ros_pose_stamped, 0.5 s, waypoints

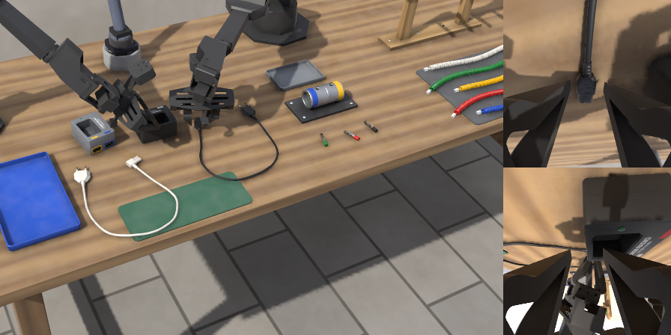R 335 -89 862, 10 70 -70, -99 13 -1, 30. L 344 27 821, -33 12 -93, -44 -90 4, 32. Camera 1464 -692 1910, -57 46 -68, 58 82 6
right_pose: {position: {x: 0.3354, y: -0.0891, z: 0.8619}, orientation: {x: -0.610, y: 0.693, z: 0.252, w: 0.291}}
right_gripper: {position: 0.0300}
left_pose: {position: {x: 0.3436, y: 0.0271, z: 0.8215}, orientation: {x: -0.958, y: 0.223, z: 0.180, w: 0.021}}
left_gripper: {position: 0.0315}

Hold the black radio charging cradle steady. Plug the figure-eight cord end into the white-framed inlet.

right_pose: {position: {x: 0.3361, y: -0.0785, z: 0.8483}, orientation: {x: -0.608, y: 0.694, z: 0.252, w: 0.291}}
left_pose: {position: {x: 0.3401, y: 0.0277, z: 0.8156}, orientation: {x: -0.958, y: 0.222, z: 0.176, w: 0.032}}
